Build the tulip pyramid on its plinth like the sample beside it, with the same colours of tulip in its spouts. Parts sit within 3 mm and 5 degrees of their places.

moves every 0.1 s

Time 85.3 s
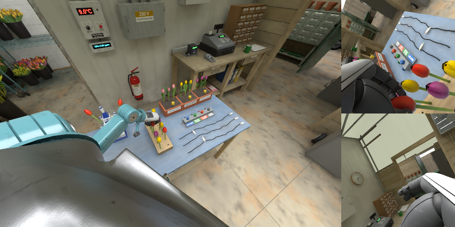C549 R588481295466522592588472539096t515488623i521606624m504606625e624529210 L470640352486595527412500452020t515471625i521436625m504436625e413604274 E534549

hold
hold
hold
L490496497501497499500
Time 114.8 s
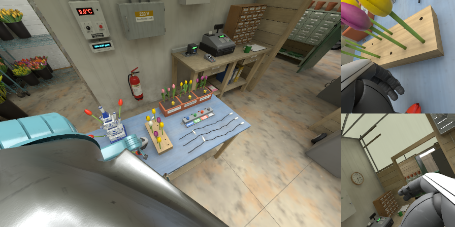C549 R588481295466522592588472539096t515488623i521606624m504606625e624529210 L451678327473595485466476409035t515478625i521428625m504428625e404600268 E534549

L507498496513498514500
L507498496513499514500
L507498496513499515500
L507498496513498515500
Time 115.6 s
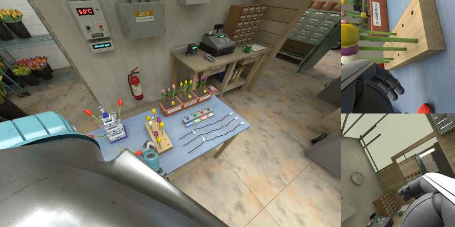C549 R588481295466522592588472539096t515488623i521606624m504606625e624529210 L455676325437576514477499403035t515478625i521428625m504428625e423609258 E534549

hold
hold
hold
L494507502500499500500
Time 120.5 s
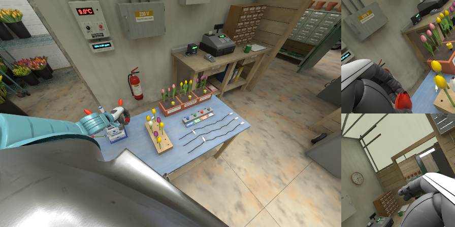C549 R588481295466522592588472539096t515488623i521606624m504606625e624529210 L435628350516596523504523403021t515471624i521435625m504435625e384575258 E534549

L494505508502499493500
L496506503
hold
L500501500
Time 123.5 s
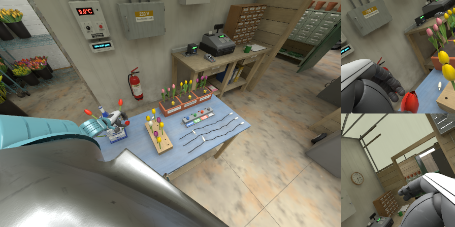C549 R588481295466522592588472539096t515488623i521606624m504606625e624529210 L428640355524593527508525404029t515475624i521431625m504432625e386579257 E534549

hold
hold
L505491498t500505500i500495500m500495500
L509482497t500503500i500497500m500497500
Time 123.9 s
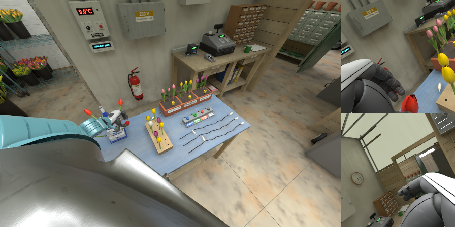C549 R588481295466522592588472539096t515488623i521606624m504606625e624529210 L429637354524593527508526404033t515477624i522429625m504429625e386579257 E534549

L510475498498500500500t500503500
L512474503497499499500e492488512
L522488513495497498500e499501527
L532503523492495497500
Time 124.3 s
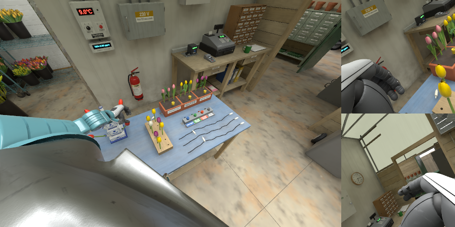C549 R588481295466522592588472539096t515488623i521606624m504606625e624529210 L437630358526594522511520403036t515478624i522428625m504428625e384577262 E534549

L538510528491494496500
L539511529491494496500
L538511527492495496500
L534511524493496496500
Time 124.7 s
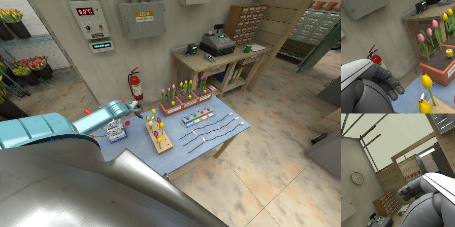C549 R588481295466522592588472539096t515488623i521606624m504606625e624529210 L453635369530595512520506402036t515479624i522428625m504428625e393586282 E534549

L525510518494497497500
L516508511496498498500
L507505505
hold
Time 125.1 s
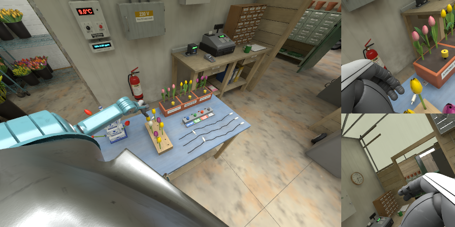C549 R588481295466522592588472539096t515488623i521606624m504606625e624529210 L459638373532595508523501403036t515479624i522428625m504428625e400590290 E534549

hold
hold
L500509501500499500500e502502501
L501519502t500497500i500502500m500502500
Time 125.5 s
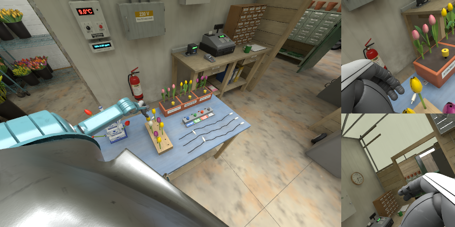C549 R588481295466522592588472539096t515488623i521606624m504606625e624529210 L459640373532594508523501403036t515479624i522428625m504428625e400591290 E534549

L501523502i500501500m501500500
L500523500t500496499m500501500
L500521500t500499500
L500517500t500497500i500501500m500501500
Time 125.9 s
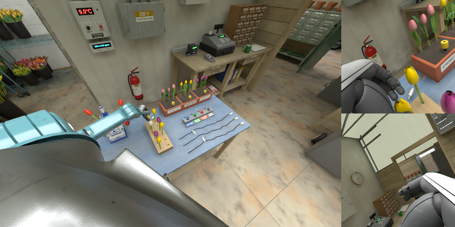C549 R588481295466522592588472539096t515488623i521606624m504606625e624529210 L459650374532594508523501403031t515475624i521429625m504429625e404594289 E534549

L500510500t500498500
Lt500501500i499500500
Lt500498500i500502500m500501500
Lt500499500i500501500m500502500
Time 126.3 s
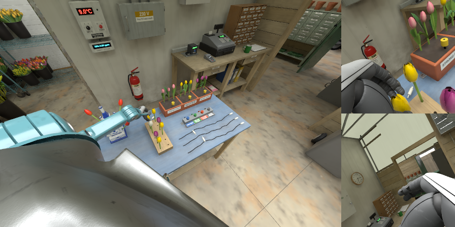C549 R588481295466522592588472539096t515488623i521606624m504606625e624529210 L459652374532594508523501403029t515474624i521430625m504430625e405595289 E534549

Lt500496500i500504500m500504500
Lt500496500i500504500m500504500
Lm500504500
Lt500499500i500504500m500499500
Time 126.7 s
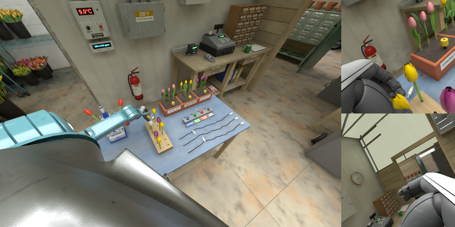C549 R588481295466522592588472539096t515488623i521606624m504606625e624529210 L459652374532594508523501403022t515471624i521434625m504433625e405595289 E534549

Lt500502500i500504500m500499500
Li500504500
Lt500498500i500499500m500501500
L500499500t500495499i500499500
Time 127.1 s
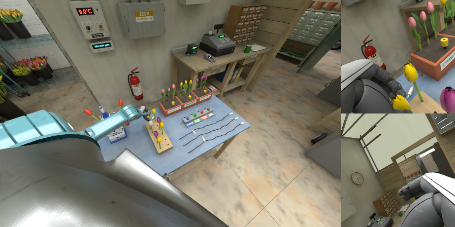C549 R588481295466522592588472539096t515488623i521606624m504606625e624529210 L459652374532594508523501403023t515472624i521436625m504432625e405595289 E534549

L500492500i500499500
L500484500i500502499
L500478500m500502499
L500477500t500498500
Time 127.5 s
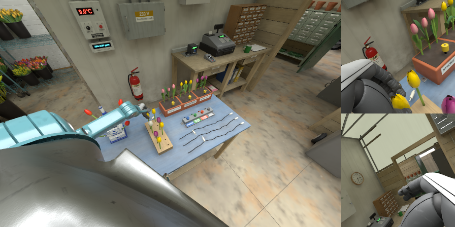C549 R588481295466522592588472539096t515488623i521606624m504606625e624529210 L459646374532594508523501403021t515470624i521436625m504433625e403593289 E534549

L500480500
L499484501m500501500
L500491500
Le498496502
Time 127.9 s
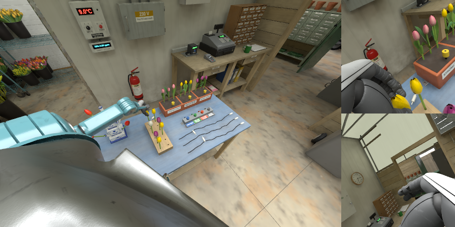C549 R588481295466522592588472539096t515488623i521606624m504606625e624529210 L459639374532594508523501403020t515470624i521436625m504433625e401591290 E534549

L500500500
hold
L499499501
L492491505499497499500
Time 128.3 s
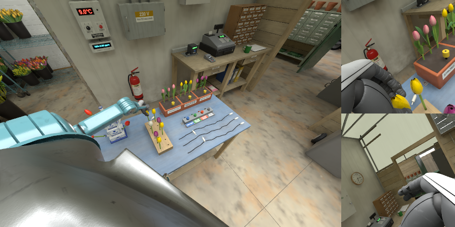C549 R588481295466522592588472539096t515488623i521606624m504606625e624529210 L458639374532594508524500403020t515470624i521436625m504433625e400590291 E534549

L483483510498494499500
L472475515497490498500
L464470520496487497500
L460468523495486497500
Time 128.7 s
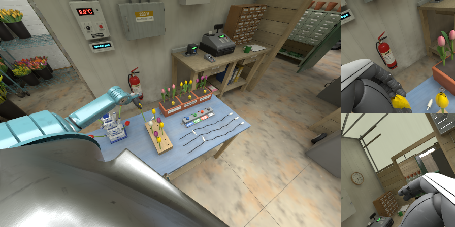C549 R588481295466522592588472539096t515488623i521606624m504606625e624529210 L448629380534594509536496407020t515470624i521436625m504433625e397585293 E534549

L459468524495485497500
L459467523495485497500e492481514
L459467523495485497500e493480515
L457469521495485497500e495481514
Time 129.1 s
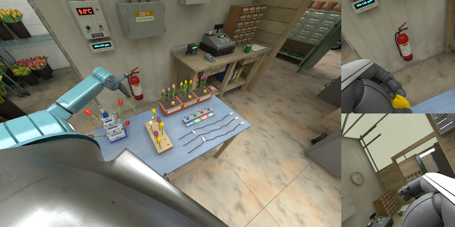C549 R588480295466522592588472539096t515488623i521606624m504606625e624529210 L430615390536593509555487418020t515470624i521436625m504433625e394577299 E534549

L454471517495485497500e496482511
L451475511495484497500e496485507
L448479504495483497500e495488503
L447485496495483496500e494492498
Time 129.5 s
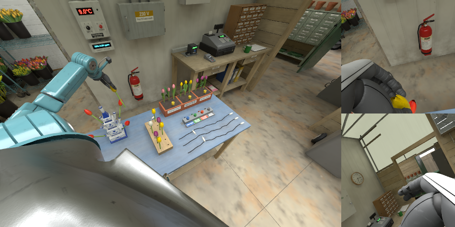C549 R588481295466522592588472539096t515488623i521606624m504606625e624529210 L406603394540591512574476437020t515470624i521436625m504433625e392570302 E534549

L446490490495483497500
L446496483495484497500
L447501478495485497500
L448503476495485497500
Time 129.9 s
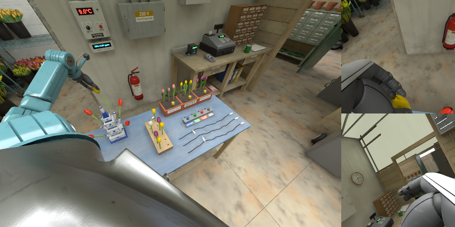C549 R588481295466522592588472539096t515488623i521606624m504606625e624529210 L384601387542590515584467457020t515470624i521436625m504433625e389570299 E534549

L449503476495485498500
L452504477495486498500
L459508479495488498500
L476512485496491499500
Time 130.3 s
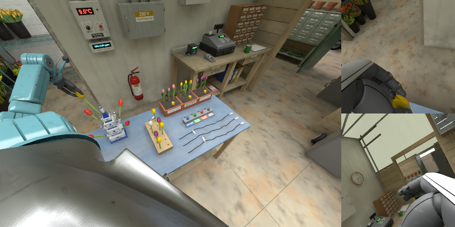C549 R588481295466522592588472539096t515488623i521606624m504606625e624529210 L365604377543589517589461477020t515470624i521436625m504433625e388571296 E534549

L492515492498494500500
L500510497
hold
hold
hold
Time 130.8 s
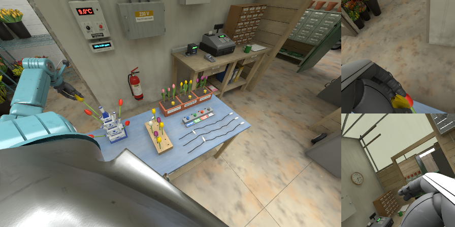C549 R588481295466522592588472539096t515488623i521606624m504606625e624529210 L364607376542589518590461480020t515470624i521436625m504433625e388572294 E534549

L501502501500500502500
L503503501499501503500e498498498
L503505500
L503507499500500501500
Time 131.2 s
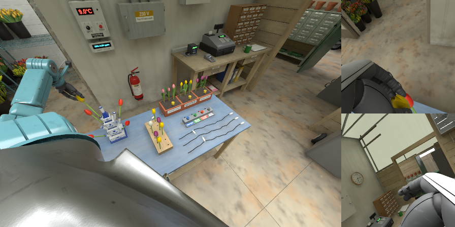C549 R588481295466522592588472539096t515488623i521606624m504606625e624529210 L365608376540590516591464480020t515470624i521436625m504433625e388572294 E534549

L503508499
L503507499
L502504500
hold
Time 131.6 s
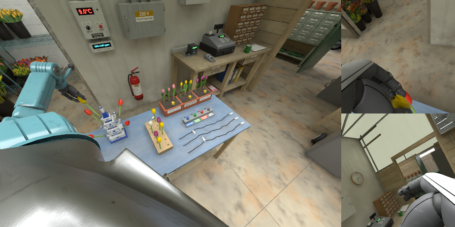C549 R588480295466522592588472539096t515488623i521606624m504606625e624529210 L366611376539590517591464480020t515470624i521436625m504433625e388574293 E534549

hold
hold
L502506499
L504511498
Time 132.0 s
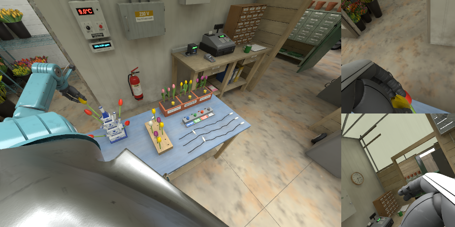C549 R588480295466522592588472539096t515488623i521606624m504606625e624529210 L367613376539591517591464480020t515470624i521436625m504433625e388574293 E534549

L505513498500500501500
L505512498
L505512498
L504511498501500500500
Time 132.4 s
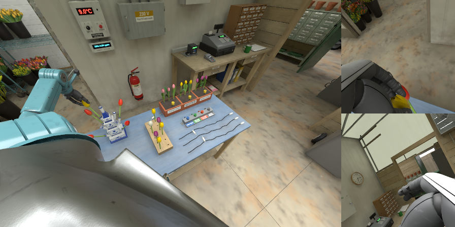C549 R588480295466522592588472539096t515488623i521606624m504606625e624529210 L369618375538591517592465480020t515470624i521436625m504433625e389577291 E534549

L502506499
L500502500t501498499i500501500
Lt500499500
Lt500501500i500499500m500499500
Lt500502500i500498500m500498500
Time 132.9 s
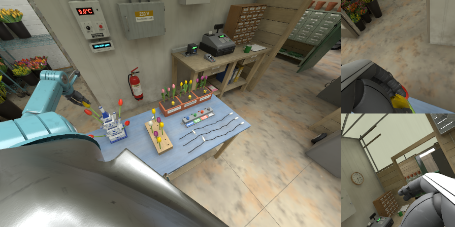C549 R588480295466522592588472539096t515488623i521606624m504606625e624529210 L369619375538591518592465480020t516470624i521436625m504433625e390578290 E534549

Lt500503500i500497500m500497500
Lt500503500i500497500m500497500
Lt500504500
Li500498500m500501500
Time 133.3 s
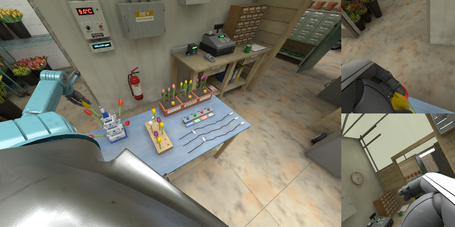C549 R588480295466522592588472539096t515488623i521606624m504606625e624529210 L369619375538591518592465480027t515473624i521433625m504430625e390578290 E534549

Lm500501500
hold
Lt500501500i500499500
hold
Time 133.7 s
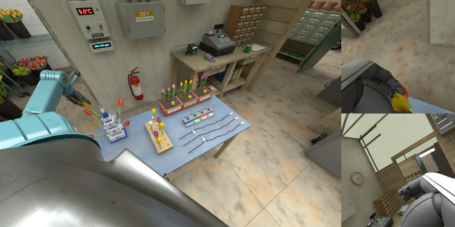C549 R588480295466522592588472539096t515488623i521606624m504606625e624529210 L369619375538591518592465480029t515475624i521432625m504431625e390578290 E534549

hold
hold
L496490501t500505500i500495500m500495500
L494479502t500503500i500497500m500497500
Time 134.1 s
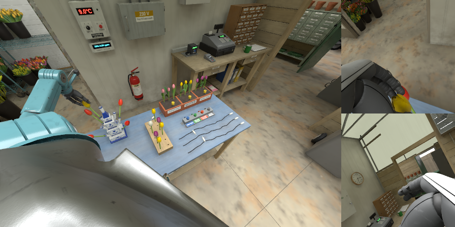C549 R588480295466522592588472539096t515488623i521606624m504606625e624529210 L368616375538591518592465480034t515477624i521429625m504429625e390578290 E534549

L497472503500501501500
L506473503501502502500
L525483504502503503500
L543495506503504504500e502505497
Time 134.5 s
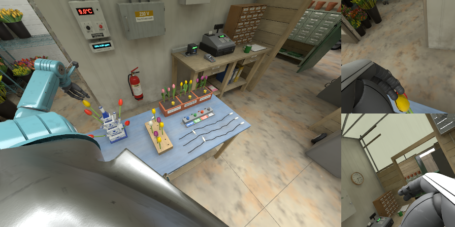C549 R588480295466522592588472539096t515488623i521606624m504606625e624529210 L375608377536592518592469476036t515478624i521428625m504428625e389575292 E534549

L552501508503504504500
L553503508503504503500
L553504508503505503500
L553505507503505503500
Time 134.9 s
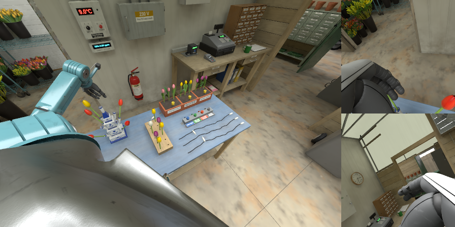C549 R588481295466522592588472539096t515488623i521606624m504606625e624529210 L397609380531593520592476469036t515478624i521428625m504428625e391578292 E534549

L552506507504504503500
L552509508504504503500e508501513
L551512508503505504500
L550515507503505504500
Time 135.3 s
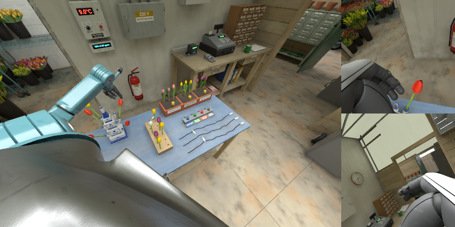C549 R588481295466522592588472539096t515488623i521606624m504606625e624529210 L419614384527594523591484462036t515478624i521428625m504428625e395579298 E534549

L550518507503505503500
L549520506503505503500
L548522506503504503500
L547524506504504503500
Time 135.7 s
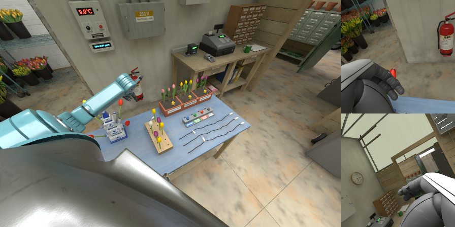C549 R588481295466522592588472539096t515488623i521606624m504606625e624529210 L437621386524594525589489457036t515478624i521428625m504428625e404584305 E534549

L547525507504505504500
L547526506503505504500
L545524506503504503500
L541522505503504503500
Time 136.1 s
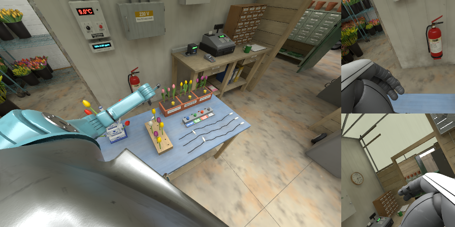C549 R588481295466522592588472539096t515488623i521606624m504606625e624529210 L459633390520594529587497450036t515478624i521428625m504428625e419592310 E534549

L530519504503503502500
L518515502502502501500
L508508501
hold
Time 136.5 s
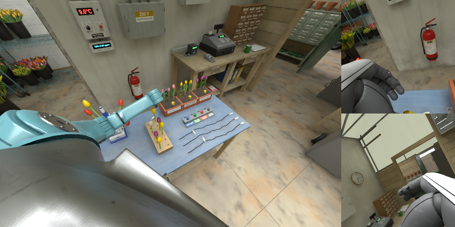C549 R588481295466522592588472539096t515488623i521606624m504606625e624529210 L466638391519593531585500448036t515478624i521428625m504428625e428595310 E534549

L500500500500500500500
hold
L499501500
L499510500e499500500
L499519500t500497500i500501500m500503500
L500523500i500499500m500501500
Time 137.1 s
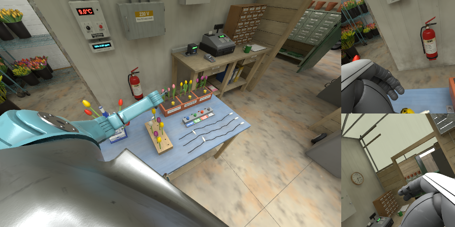C549 R588481295466522592588472539096t515488623i521606624m504606625e624529210 L466642391518593530585500448035t515478624i521428625m504428625e428596310 E534549

L500523500t500496500i500501500
L500521499t500499500i500503500m500502500
L500517499t500498500i500501500m500501500
L500510500t499500500m500502500
